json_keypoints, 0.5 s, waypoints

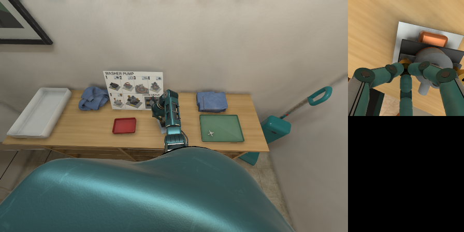R 443 282 116, 1 0 -100, 44 -90 1, 9, tips 0 -13 153, 11 6 152, -10 6 151. Base. Camera 86 26 886, 46 21 -86, 41 -91 0
{"arm": {"points": [441.8, 282.7, 235.9, 436.9, 295.3, 115.8, 449.5, 269.5, 116.0], "thumb": [0.0, -13.4, 152.7], "index": [11.0, 6.4, 151.5], "middle": [-10.3, 6.0, 151.3]}, "base": [0.0, 0.0, 0.000]}

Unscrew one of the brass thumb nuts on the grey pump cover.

{"arm": {"points": [443.6, 281.3, 241.3, 432.8, 293.2, 121.4, 453.2, 269.1, 121.3], "thumb": [0.0, -13.3, 152.3], "index": [12.5, 7.1, 153.9], "middle": [-13.2, 7.9, 153.2]}}
